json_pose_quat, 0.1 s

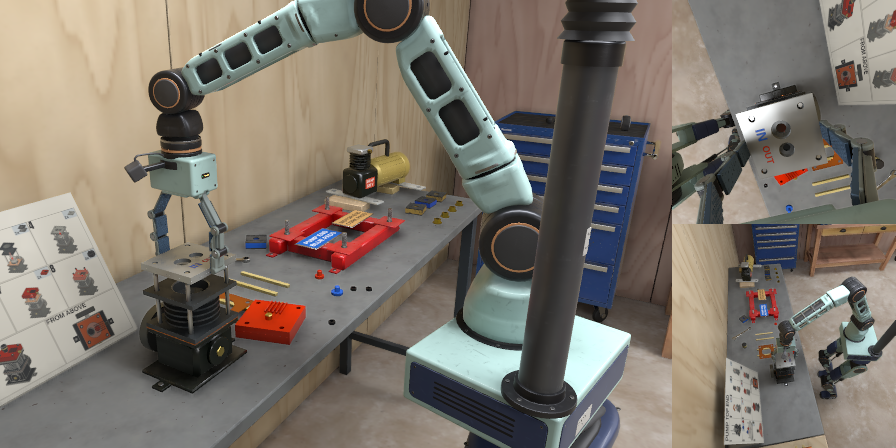R 500 241 209, 1 0 -100, 98 21 1, 112. Base. Camera -294 757 605, 62 -70 -34, -74 -67 2
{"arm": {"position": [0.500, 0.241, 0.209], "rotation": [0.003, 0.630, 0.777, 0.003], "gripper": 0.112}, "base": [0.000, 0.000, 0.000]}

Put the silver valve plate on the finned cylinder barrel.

{"arm": {"position": [0.499, 0.241, 0.189], "gripper": 0.100}}
